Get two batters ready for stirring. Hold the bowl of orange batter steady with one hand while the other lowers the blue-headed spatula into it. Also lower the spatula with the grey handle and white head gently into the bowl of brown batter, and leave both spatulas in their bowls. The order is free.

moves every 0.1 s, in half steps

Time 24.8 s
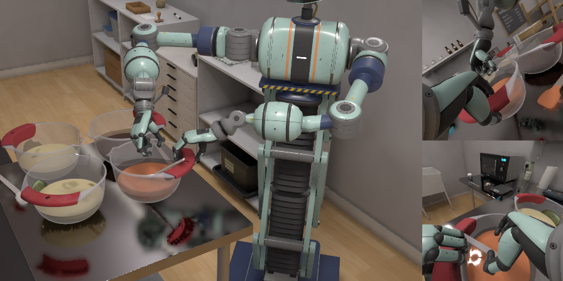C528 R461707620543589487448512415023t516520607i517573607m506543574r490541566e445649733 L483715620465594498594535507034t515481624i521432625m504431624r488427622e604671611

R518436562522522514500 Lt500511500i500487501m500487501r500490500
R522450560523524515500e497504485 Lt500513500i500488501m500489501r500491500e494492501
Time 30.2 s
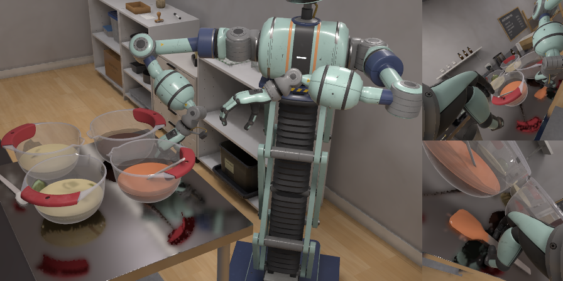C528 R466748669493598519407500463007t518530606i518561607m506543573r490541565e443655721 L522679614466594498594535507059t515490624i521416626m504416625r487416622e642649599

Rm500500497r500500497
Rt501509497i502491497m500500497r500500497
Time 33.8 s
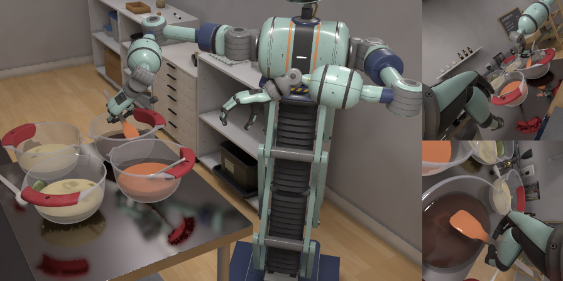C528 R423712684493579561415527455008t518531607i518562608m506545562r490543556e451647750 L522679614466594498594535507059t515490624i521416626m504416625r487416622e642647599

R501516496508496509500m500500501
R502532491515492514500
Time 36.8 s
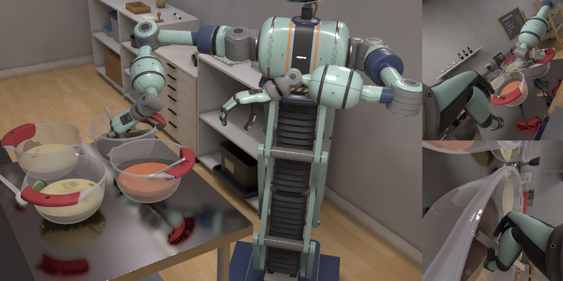C528 R423724683476567571414520453017t517524607i517569608m506543574r490540566e446648737 L522679614466594498594534507059t515490624i521416626m504416625r487416622e642647599

R498428506500498500500e504502505
R499416504497498500500e502504507
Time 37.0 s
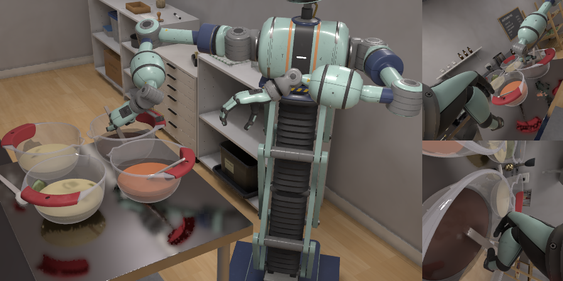C528 R422716683476567570415520452017t517524607i517569608m506543574r490540566e447647740 L522679614466594498594535507059t515490624i521416626m504416625r487416622e642647599

R499406502497496500500e500504503
R501404496496494499500e496500495
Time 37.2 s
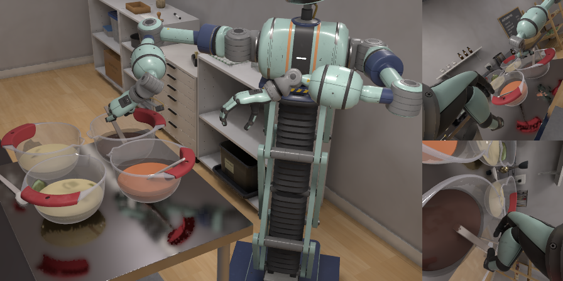C528 R422706682475568569415519451017t517524607i517569608m506543574r490540566e449647744 L522679614466594498594535507059t515490624i521416626m504416625r487416622e642647599

R504402488493492500500e495502486
R506412482490490500500e491504478
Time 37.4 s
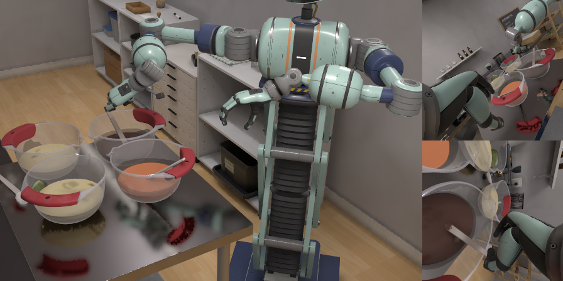C528 R422696681473570566417518448017t517524607i517569608m506543574r490540566e450647747 L522679614466594498594535507059t515490624i521416626m504416625r487416622e642647599

R511422473487486500500
R508444476489488501500
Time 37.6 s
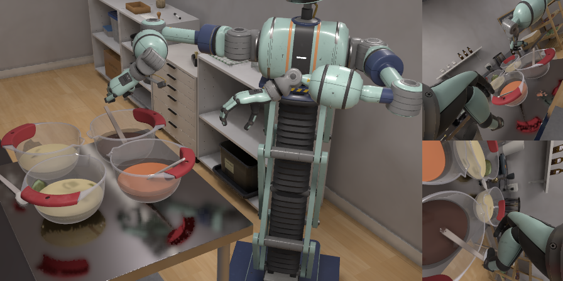C528 R423687677470573561420515442017t517524607i517569608m506543574r490540566e450648747 L522679614466594498594534507059t515490624i521416626m504416625r487416622e642647599

R506476489
hold
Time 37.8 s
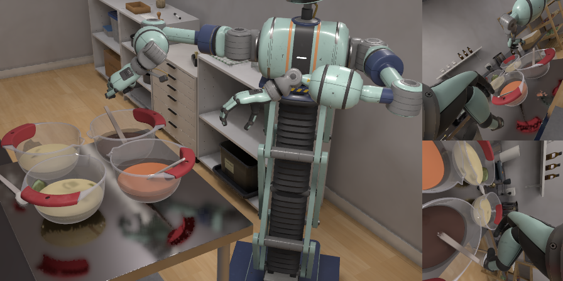C528 R424684675468574559421513440017t517524607i517569608m506543574r490540566e450648747 L522679614466594498594535507059t515490624i521416626m504416625r487416622e642647599

hold
hold
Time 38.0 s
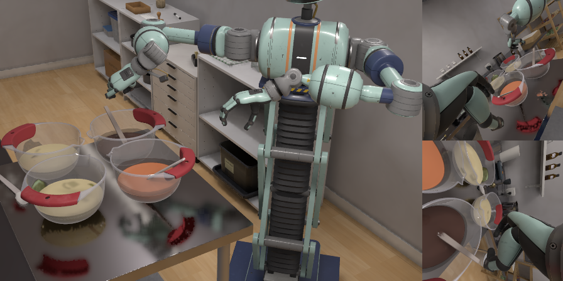C528 R424684675468574559421514440017t517524607i517569608m506543574r490540566e450648747 L522679614466594498594535507059t515490624i521416626m504416625r487416622e642647599

hold
hold
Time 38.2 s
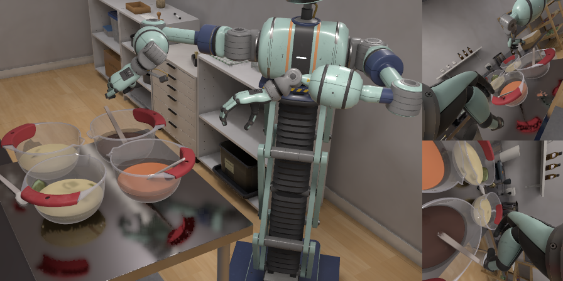C528 R424685675468574559421514440017t517524607i517569608m506543574r490540566e450648747 L522679614466594498594534507059t515490624i521416626m504416625r487416622e642647599

hold
hold
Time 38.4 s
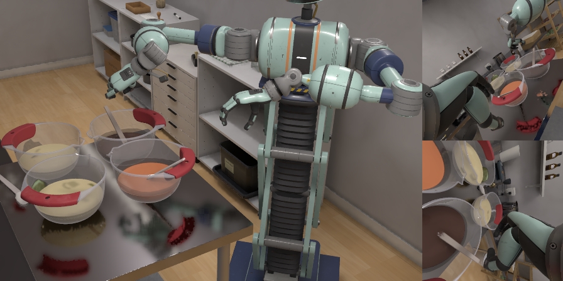C528 R424685675468574559421514440017t517524607i517569608m506543574r490540566e450648747 L522679614466594498594535507059t515490624i521416626m504416625r487416622e642647599

hold
hold
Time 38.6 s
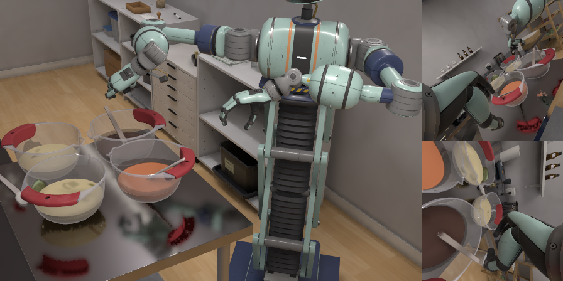C528 R424685675468574559421514440017t517524607i517569608m506543574r490540566e450648747 L522679614466594498594535507059t515490624i521416626m504416625r487416622e642647599

hold
hold
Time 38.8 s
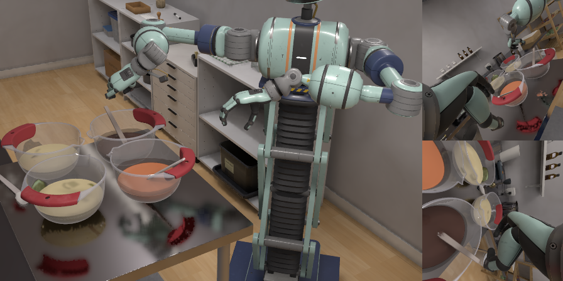C528 R424685675468574559421514440017t517524607i517569608m506543574r490540566e450648747 L522679614466594498594535507059t515490624i521416626m504416625r487416622e642647599

hold
hold
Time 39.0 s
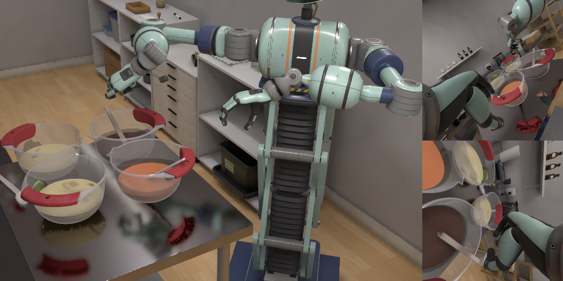C528 R424685675468574559421514440017t517524607i517569608m506543574r490540566e450648747 L522679614466594498594535507059t515490624i521416626m504416625r487416622e642647599

hold
hold
